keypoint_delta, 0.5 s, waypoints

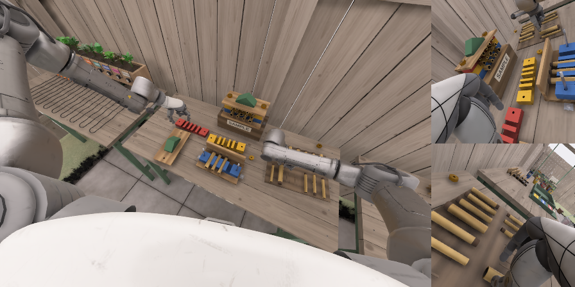R 372 714 339, 4 100 -1, 93 -4 -37, 14, tips 15 30 134, 16 73 135, 6 47 80, -11 44 71. L -184 566 524, 0 100 0, -95 0 -30, 41, tips 12 -11 134, 16 -91 136, 7 -47 80, -11 -43 71. Base. Camera 770, 0 83 55, 100 0 0

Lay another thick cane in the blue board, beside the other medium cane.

R500532505495499501503499498t500500500i501500500m500500499r500500500 L500500500496500499505500502t500500500i500500500m500500500r500500500 B500500500
